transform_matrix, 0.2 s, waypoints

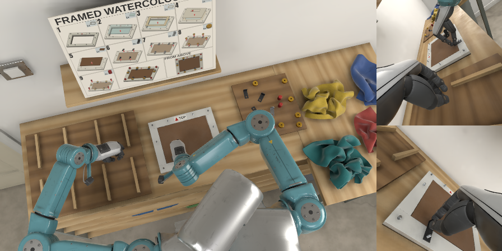R 439 67 857, 5 -1 -100, 100 -7 5, 0, tips 15 36 125, 18 51 125, 6 45 63. L 473 292 908, 0 0 -100, -36 93 0, 6, tips 15 -37 125, 24 -57 125, 6 -57 126. Base. Camera 65 119 2159, 35 -9 -93, -25 -97 0
right matrix: 0.075 0.996 0.049 0.439 0.997 -0.075 -0.011 0.067 -0.007 0.049 -0.999 0.857; gripper: 0.000; thumb: 0.015 0.036 0.125; index: 0.018 0.051 0.125; middle: 0.006 0.045 0.063
left matrix: -0.933 -0.360 0.002 0.473 -0.360 0.933 0.001 0.292 -0.002 0.000 -1.000 0.908; gripper: 0.006; thumb: 0.015 -0.037 0.125; index: 0.024 -0.057 0.125; middle: 0.006 -0.057 0.126
base: 0.000 0.000 0.000

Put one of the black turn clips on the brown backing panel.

right matrix: 0.075 0.996 0.048 0.438 0.997 -0.075 -0.011 0.068 -0.007 0.049 -0.999 0.858; gripper: 0.010; thumb: 0.015 0.029 0.125; index: 0.016 0.065 0.127; middle: 0.006 0.045 0.068
left matrix: -0.933 -0.360 0.002 0.472 -0.360 0.933 0.001 0.291 -0.002 0.000 -1.000 0.908; gripper: 0.005; thumb: 0.015 -0.036 0.125
